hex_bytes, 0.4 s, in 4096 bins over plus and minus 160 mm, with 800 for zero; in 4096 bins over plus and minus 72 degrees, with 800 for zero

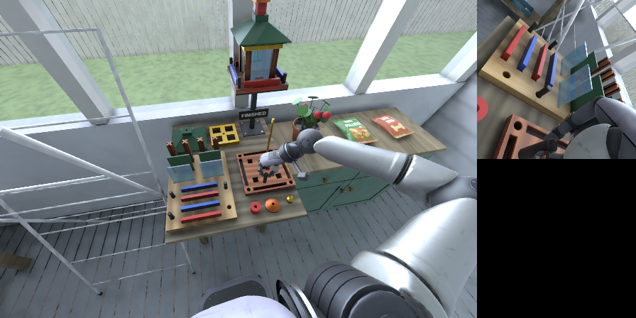R 97 518 348, 0 100 0, -97 0 23, 3, tips 12 28 104, 14 50 105, 5 37 55, -9 35 49. Base. Head -15 51. Camera 1441, 0 78 63, 100 0 0

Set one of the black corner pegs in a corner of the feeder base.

4206328677FB8079A6FF47FF8137F880080080080080080080080D7F6800800800800800
